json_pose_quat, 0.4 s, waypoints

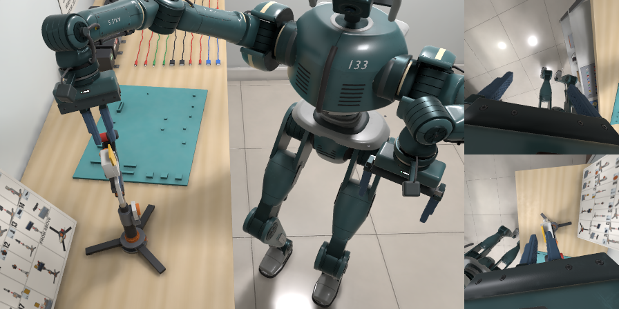R 599 -280 433, 10 25 -96, 72 -69 -10, 18. L 387 253 353, 0 0 -100, 0 -100 0, 110. Base. Camera 1003 269 1025, -59 -37 -71, -53 85 0
{"right": {"position": [0.599, -0.280, 0.433], "rotation": [0.098, -0.914, -0.382, -0.098], "gripper": 0.018}, "left": {"position": [0.387, 0.253, 0.353], "rotation": [0.000, -1.000, -0.001, 0.000], "gripper": 0.110}, "base": [0.000, 0.000, 0.000]}

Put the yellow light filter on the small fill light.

{"right": {"position": [0.573, -0.239, 0.444], "rotation": [0.098, -0.913, -0.382, -0.098]}}
